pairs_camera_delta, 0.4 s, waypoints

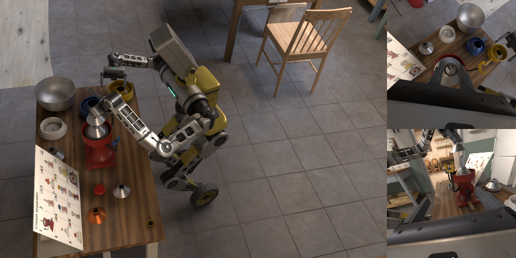R -434 -236 2029, 9 81 -59, -98 -2 -18, 110. L -449 -79 1710, -57 18 80, 61 -56 56, 33. Base. Camera 1643, 9 -65 -76

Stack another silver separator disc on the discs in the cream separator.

R: position x=+0 y=+0 z=+0 rotation rx=+0.0 ry=+0.1 rz=+0.1 | L: position x=-13 y=-14 z=+23 rotation rx=+0.1 ry=-0.2 rz=+0.2 grip=-8 | base forward=+0 left=+0 turn_left=+0.0
